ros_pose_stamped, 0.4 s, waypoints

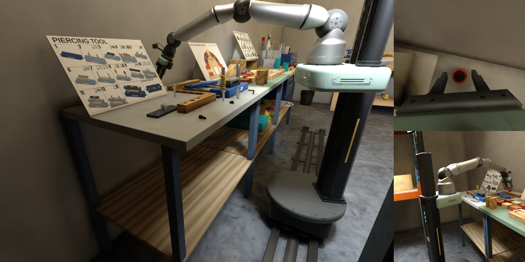R 869 -51 890, 50 -3 -87, -6 -100 0, 58. Base. Camera 429 1035 1020, 18 -91 -38, -98 -19 -3
pose: {position: {x: 0.8688, y: -0.0512, z: 0.8900}, orientation: {x: 0.966, y: -0.029, z: 0.258, w: 0.007}}
gripper: {position: 0.0579}
base: {forward: 0.0000, left: 0.0000, turn_left: 0.000}

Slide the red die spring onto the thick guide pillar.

pose: {position: {x: 0.8695, y: -0.0513, z: 0.8733}, orientation: {x: 0.965, y: -0.029, z: 0.259, w: 0.007}}
